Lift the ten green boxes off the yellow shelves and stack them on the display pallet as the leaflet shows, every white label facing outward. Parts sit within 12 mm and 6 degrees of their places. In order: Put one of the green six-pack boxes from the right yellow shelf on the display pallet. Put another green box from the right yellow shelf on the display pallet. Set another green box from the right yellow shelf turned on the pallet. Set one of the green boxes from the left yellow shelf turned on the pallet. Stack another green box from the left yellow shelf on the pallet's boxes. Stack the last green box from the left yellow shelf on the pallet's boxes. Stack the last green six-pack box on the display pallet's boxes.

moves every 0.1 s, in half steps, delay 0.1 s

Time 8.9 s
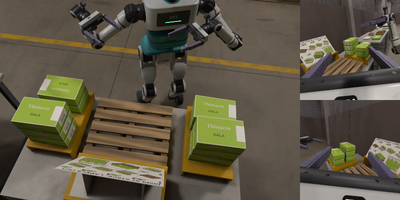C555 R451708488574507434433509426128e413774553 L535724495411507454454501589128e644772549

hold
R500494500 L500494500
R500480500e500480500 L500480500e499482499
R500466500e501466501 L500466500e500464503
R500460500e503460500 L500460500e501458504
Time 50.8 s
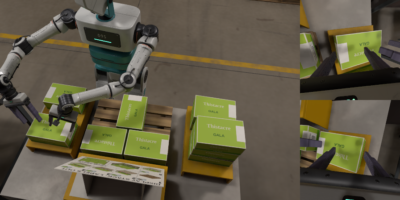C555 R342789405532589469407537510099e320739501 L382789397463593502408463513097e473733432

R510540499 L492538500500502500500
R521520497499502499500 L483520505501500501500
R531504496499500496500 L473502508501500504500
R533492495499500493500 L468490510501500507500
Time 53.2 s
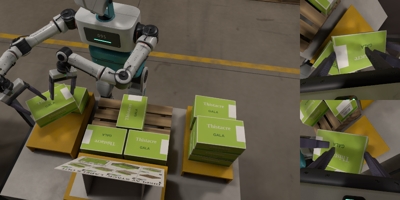C555 R353768418544590502430536438103e325729490 L380769438474593474429464440103e468728433

R535496533508472491500e503484492 L482488516491472511500
R530496527e502492496 L483490499491482511500
R524494521509492489500
hold
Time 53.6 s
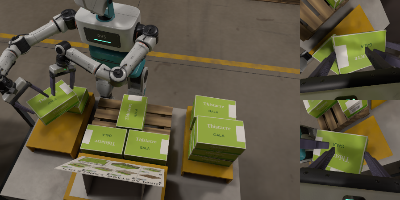C555 R355768421543590508439536429103e325726489 L379769444478593471437463431103e461728437

hold
B499500501
R523496517509496492500 B496500507
B491500518
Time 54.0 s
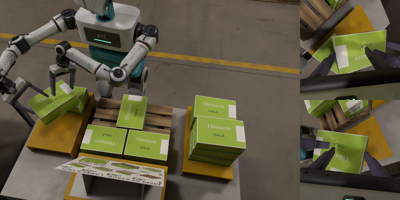C555 R356768421544589508439536429103e325726489 L380770444478593471437463431103e461728437

L489488478 B486500532
L491488478491494511500 B480499545
R524496518 B475499555
L490488477 B471498563
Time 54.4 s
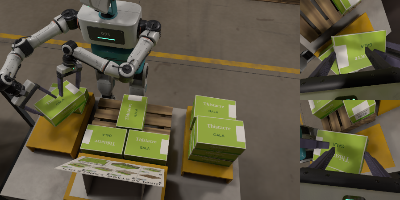C555 R370768419542590513447536423103e331725484 L391770444481593469445463425103e471728444

B469498570
L491488475 B467498574
R519496521 L494488476488492508500 B466498575
R518496524510494494500 B467497574
